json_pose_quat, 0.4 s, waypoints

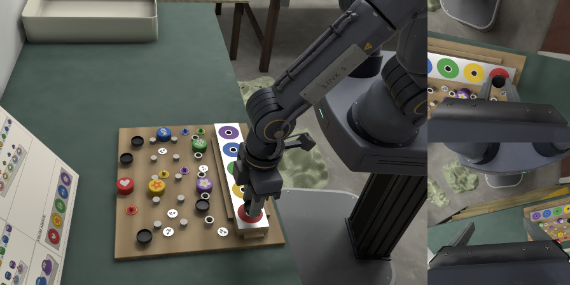R 312 -84 305, 0 0 -100, 0 100 0, 110. L 379 382 62, 0 0 -100, -26 96 0, 29. Base. Camera 491 890 679, -4 -74 -67, -100 -2 7
{"right": {"position": [0.312, -0.084, 0.305], "rotation": [0.001, 0.000, -1.000, 0.000], "gripper": 0.110}, "left": {"position": [0.379, 0.382, 0.062], "rotation": [0.001, 0.133, -0.991, -0.001], "gripper": 0.029}, "base": [0.000, 0.000, 0.000]}

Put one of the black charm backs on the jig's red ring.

{"left": {"position": [0.379, 0.382, 0.046], "gripper": 0.026}}
